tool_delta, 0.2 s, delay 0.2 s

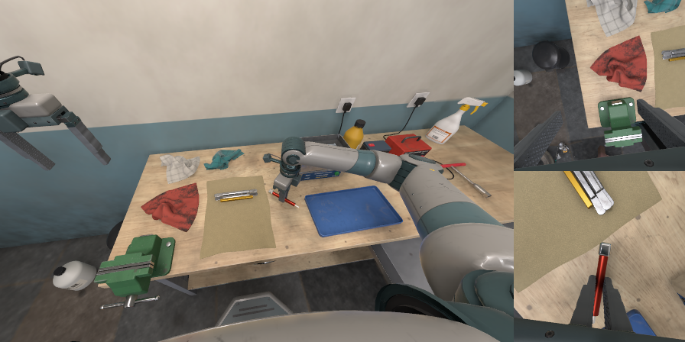R 111 610 396, 0 100 0, 56 0 83, 13. L -473 319 317, 0 100 0, 99 0 14, 128. Base. Head -8 48. Camera 1579, 0 75 67, 100 0 0

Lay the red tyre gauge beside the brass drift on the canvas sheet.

R576472498500500462487 L500500500500500500500 B500500500
